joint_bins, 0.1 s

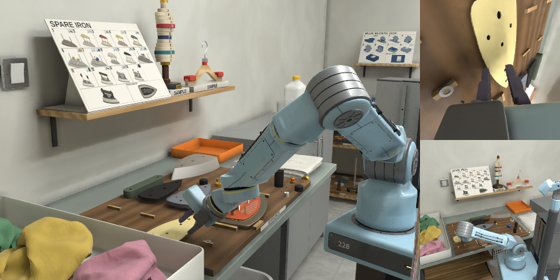R joints -10 59 -53 125 -13 -19 -6, 450 -335 46, 17 -68 -71, 18 -69 71, 25. Torso joints 526. Base. Camera 1174 429 513, -70 -68 -22, -69 72 0

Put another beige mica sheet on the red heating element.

128 130 128 128 129 127 128 90 128 128 128 128
